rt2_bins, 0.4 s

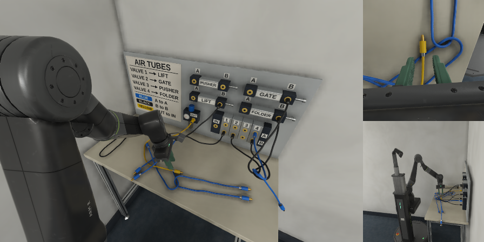R 102 -439 867, -25 -8 -96, -33 94 1, 32. Base. Head -63 37. Camera -131 -79 1417, 36 -71 -60, -89 -45 0

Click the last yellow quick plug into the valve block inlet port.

0 120 124 119 125 134 123 199 128 128 128 128 128
